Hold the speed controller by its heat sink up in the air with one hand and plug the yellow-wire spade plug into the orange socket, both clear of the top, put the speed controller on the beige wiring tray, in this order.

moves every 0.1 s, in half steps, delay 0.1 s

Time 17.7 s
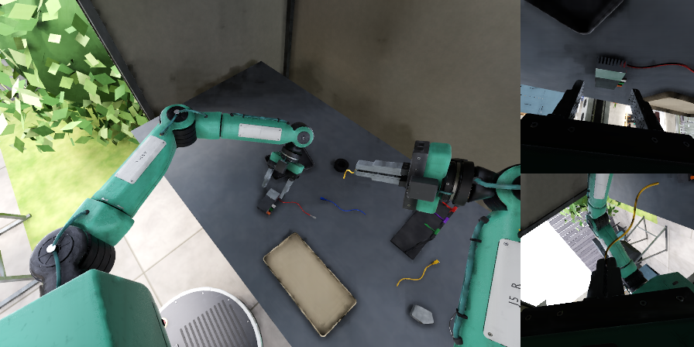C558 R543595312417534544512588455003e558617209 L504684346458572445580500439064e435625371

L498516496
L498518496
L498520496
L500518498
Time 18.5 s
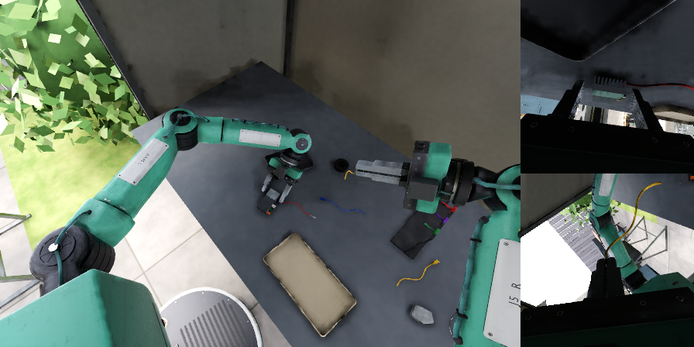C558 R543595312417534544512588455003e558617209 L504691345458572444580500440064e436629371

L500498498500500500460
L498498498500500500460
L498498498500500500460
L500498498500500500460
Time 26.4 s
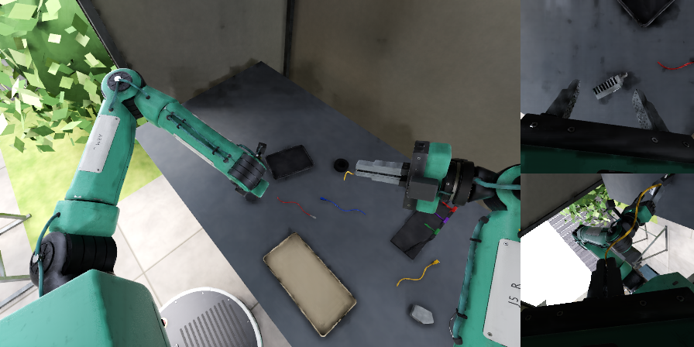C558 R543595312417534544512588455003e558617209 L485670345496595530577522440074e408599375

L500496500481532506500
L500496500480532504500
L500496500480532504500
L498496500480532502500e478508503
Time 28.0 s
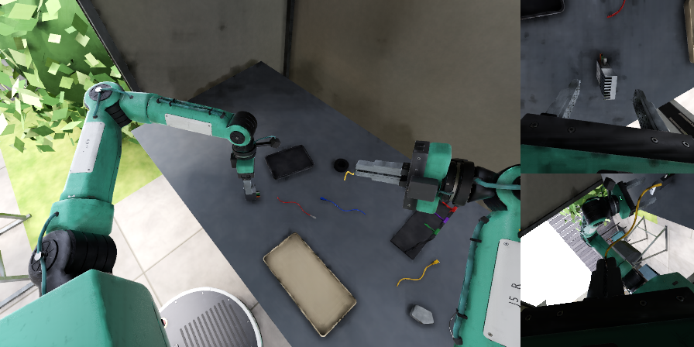C558 R543595312417534544512588455003e558617209 L485670348503597476494476403074e391610376

L498498500483530488500
L500496500484530486500
L500498502484530486500
L500496502484530486500
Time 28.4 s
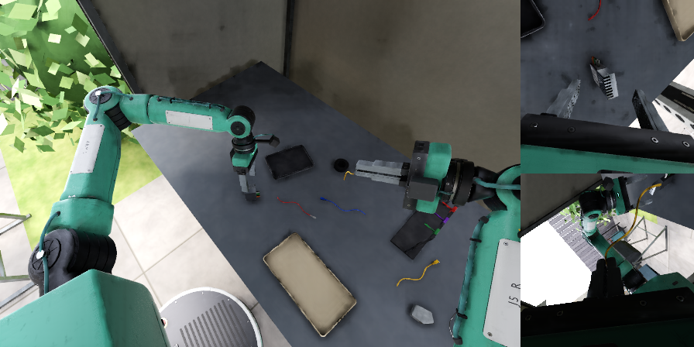C558 R543595312417534544512588455003e558617209 L485669349505593464470467411074e389613377

L498498502482530484500e498506500
L498498500482528484500
L500498500484528482500
L500498500484528480500
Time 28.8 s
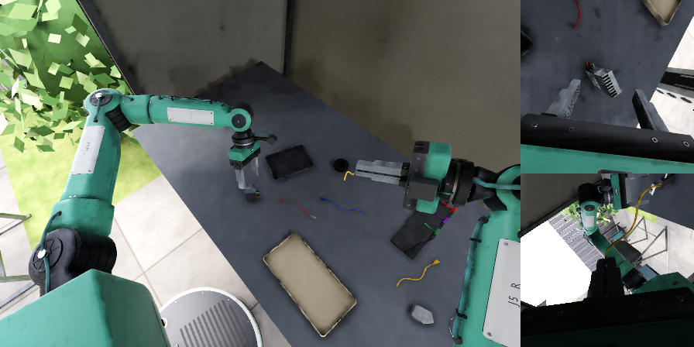C558 R543595312417534544512588455003e558617209 L485669349506587450447460425074e388615377

L498498500484526480500
L498498502484526480500
L498498500485526478500
L498500500485526478500
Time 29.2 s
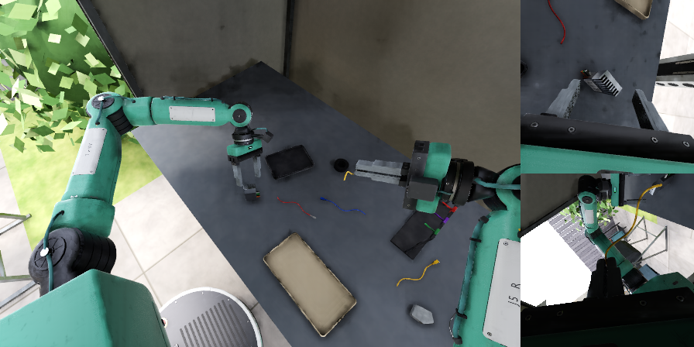C558 R543595312417534544512588455003e558617209 L485669350507579439428462442074e387618377

L500500500483524478500
L500500500483524476500
L500500498485522474500
L498500498485522474500
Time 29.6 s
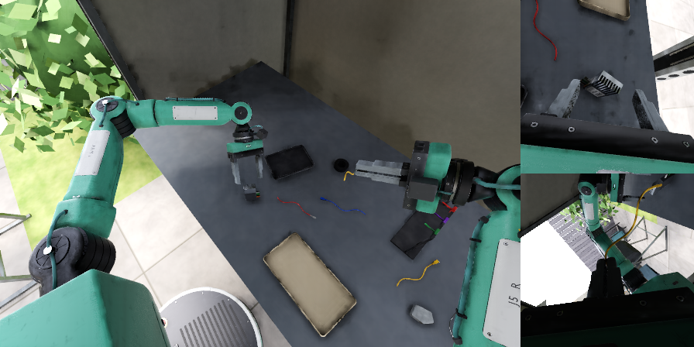C558 R543595312417534544512588455003e558617209 L485670350508570429413471461074e388622377

L498500500485520474500
L500500500483520472500e510514501
L500502498485520472500
L500506496485518474500
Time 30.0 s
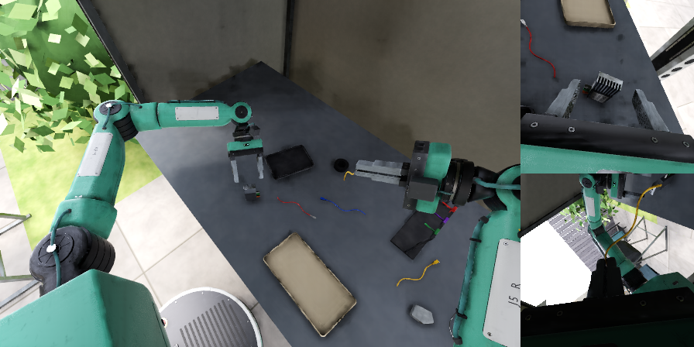C558 R543595312417534544512588455003e558617209 L485670351510559420404486478074e388625377

L500514498487514477500
L500518498490510481500
L500512498
L500504496
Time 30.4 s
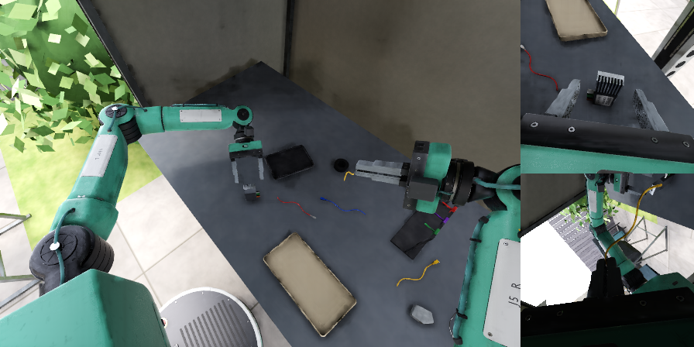C558 R543595312417534544512588455003e558617209 L485674351510550414401499488074e389628377

hold
hold
L499504490500500500484
L498510482
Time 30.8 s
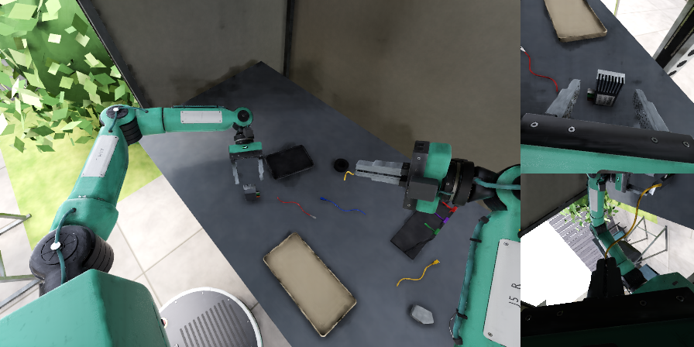C558 R543595312417534544512588455003e558617209 L485674351510550414401500488071e389628377

L497514478
L499512478
L500508480
L500504482
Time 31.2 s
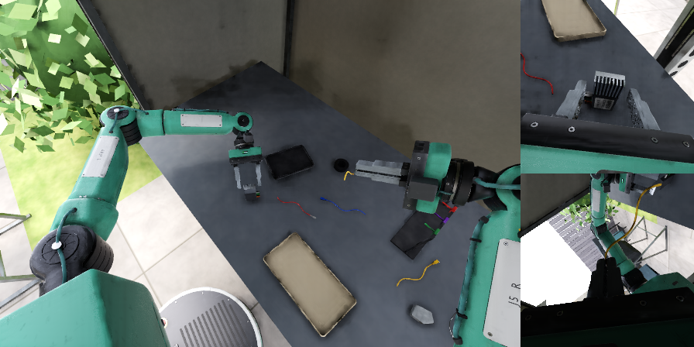C558 R543595312417534544512588455003e558617209 L485677347510550414401500488058e389629377

L499502488
L499500490
hold
hold
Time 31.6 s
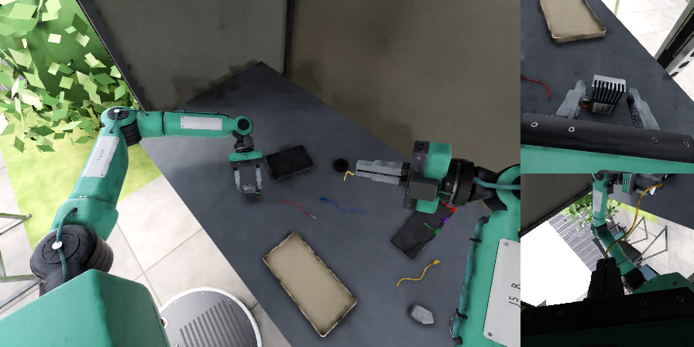C558 R543595312417534544512588455003e558617209 L485678344510550414401500488058e389630377

L500496498500500500460
L500498498500500500460
L500498498502500500460e506492501
L500498496502500500460
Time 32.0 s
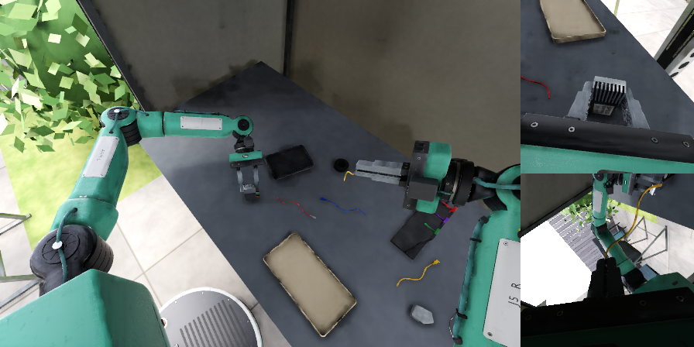C558 R543595312417534544512588455003e558617209 L485678345510550414401500488039e389629377

hold
hold
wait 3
R496500498 L500472498
R492502501 L502444496500498500500
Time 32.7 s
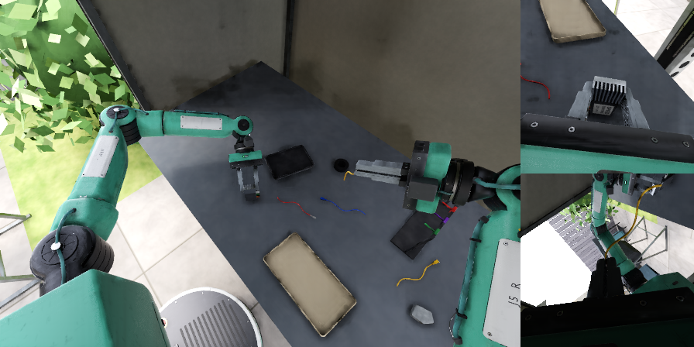C558 R543595312417534544512588455003e558617209 L485678344510550414401500488039e389628377

R488502501 L505420489498492500500
R488502499 L510406483494484501500
R486502502 L517398476490476503500e478476499
R488502503 L523396469488470503500e473476497
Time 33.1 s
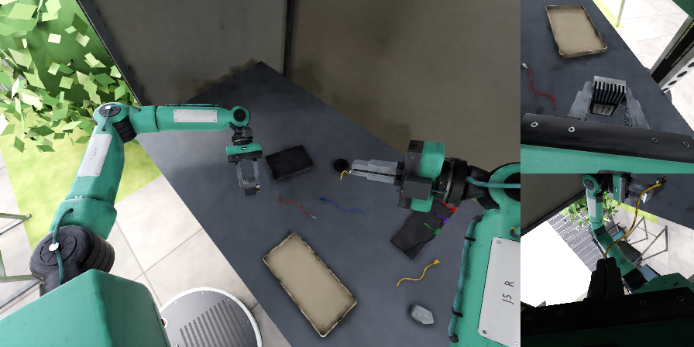C558 R541596313417534544512588455003e558618209 L487660342517548414402499479039e384624376

R486504504 L526396465486466504500e473480495
R486504504 L528398461484466504500e475482495
R486504502 L527400459484468502500
R486504504 L529400458484468502500
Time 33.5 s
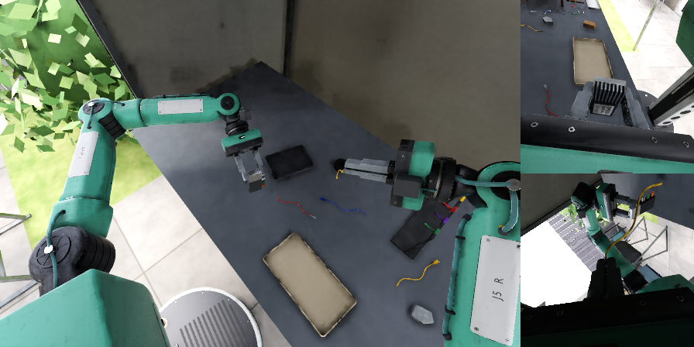C558 R538597314417534544512588455003e558619210 L492639335537541416410493457039e378620375

R486504504 L528398461482468502500
R486502504 L528398461482468502500
R486502502 L528398461482468500500e498478498
R486502502 L528398461480470500500e504476500
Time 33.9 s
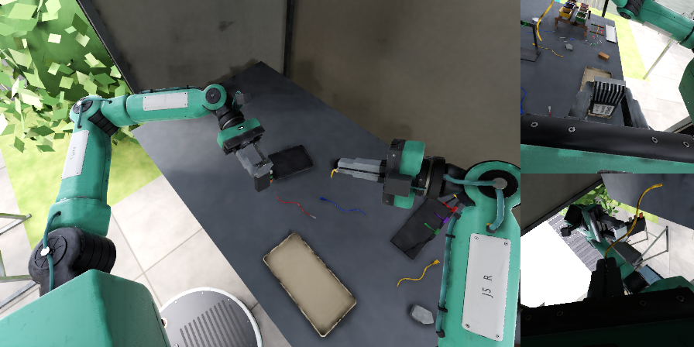C558 R535598316417534544512588455003e558620211 L499618327555531423423485438039e376616375

R488502501 L528398463478470501500e510470499
R490502503 L530400462478472501500
R490502503 L536406460480474498500
R490502501 L540414459482476498500
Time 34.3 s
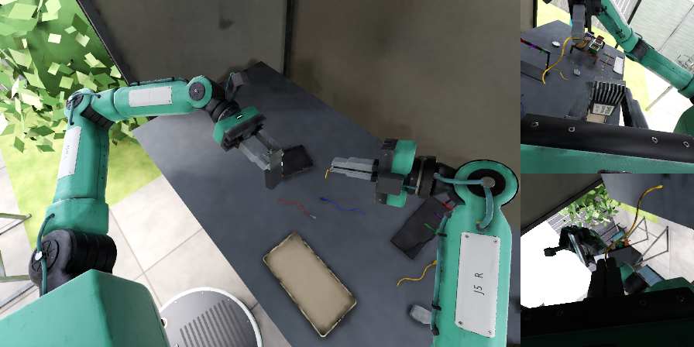C558 R533599317417534544512588455003e557621211 L505597320571520433438474426039e379609375

R490502501 L544430461486484500500
R490502501 L546446464492492499500
R490502501 L545464469
R492502501 L537476474500498500500e544466497
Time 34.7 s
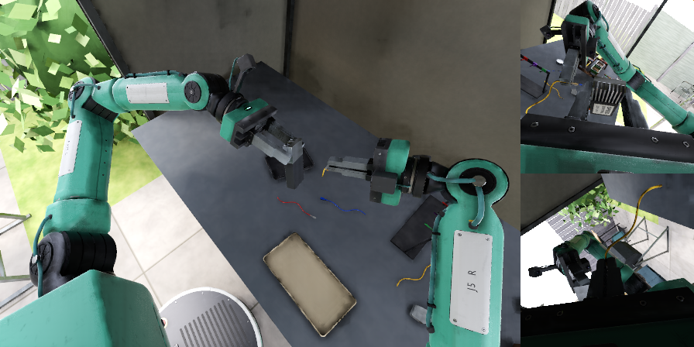C558 R531600318417534544512588455003e557621212 L515583312578514438445468423039e389601375

L522486483
hold
hold
hold
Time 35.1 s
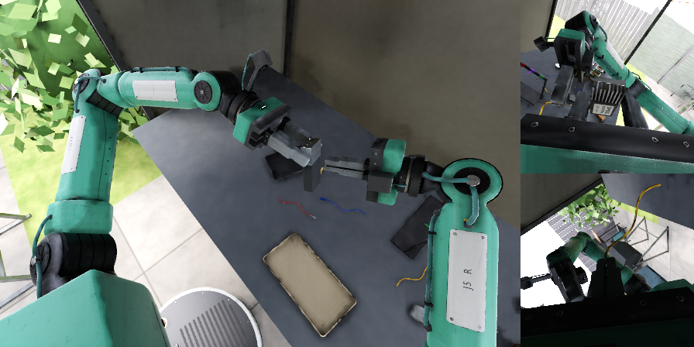C558 R530600318417534544512588455003e557621212 L519581310578514439446468423039e392598374

hold
R495496489
R492494483
R490492481
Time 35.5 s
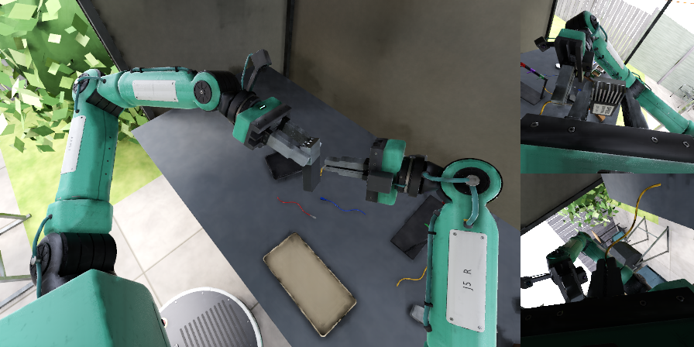C558 R530600317417534544512588455003e558622210 L519581310578514439445468423039e392598374

R490492483
R493494489
R495496491
hold
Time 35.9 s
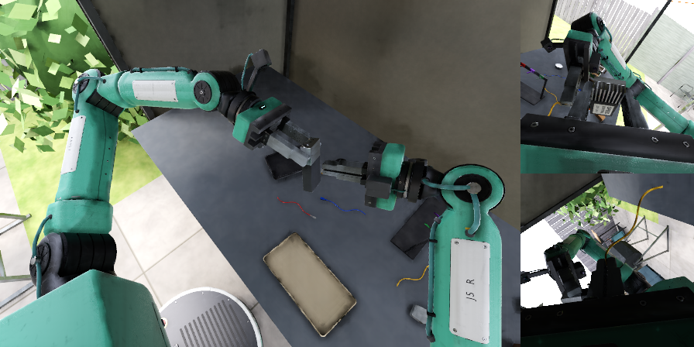C558 R528599315417534544512588455003e559622209 L519581310578514439445468423039e392598374

hold
hold
hold
R496498496
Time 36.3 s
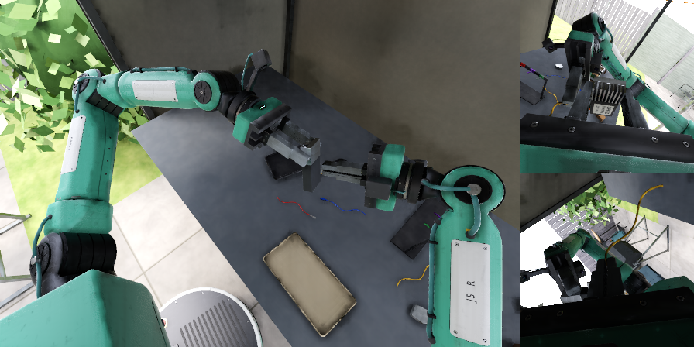C558 R528599315417534544512588455003e559622209 L519581310578514439445468423039e392598374

R495498494
R495496494
R495496493
R495496491498500500500
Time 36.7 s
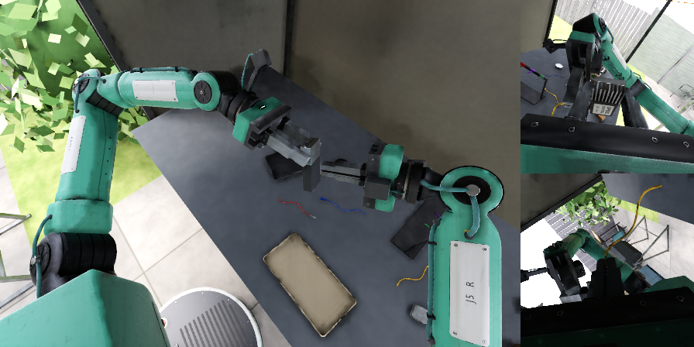C558 R527599314417534544512588455003e559622208 L519581310578515439445468423039e392598374

R495496489
R492496487498500502500
R492496485498500502500
R492494483496500502500
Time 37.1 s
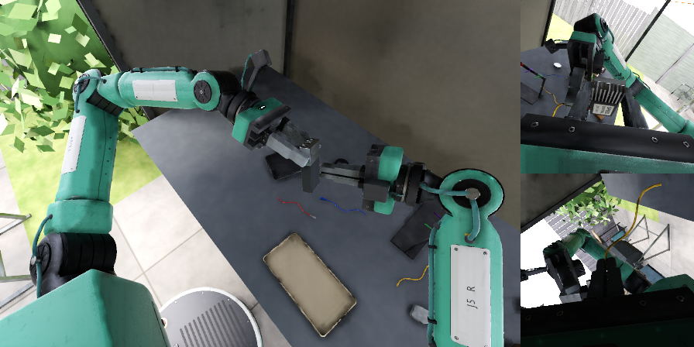C558 R527599313417534545511588453003e559623206 L519581309577514438445466424039e392598374

R490494483496500502500
R490494485
hold
hold
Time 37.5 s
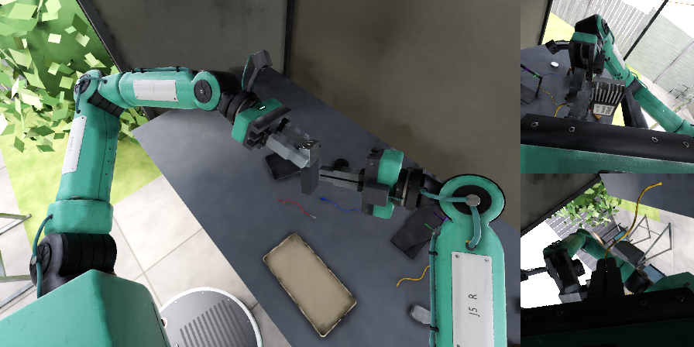C558 R526599311418534545510587451003e560623205 L519581309576514437444465425039e393599375

hold
hold
hold
R491488489498498502500
R486482485
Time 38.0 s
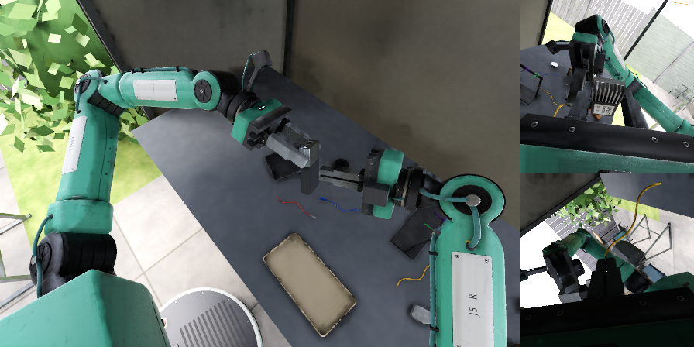C558 R526598311418534545509587451003e560623205 L519581309576514437444465425039e393599375

R484482480494498505500
R483484478495498507500
R486484482502494502500
R488484487508492499500
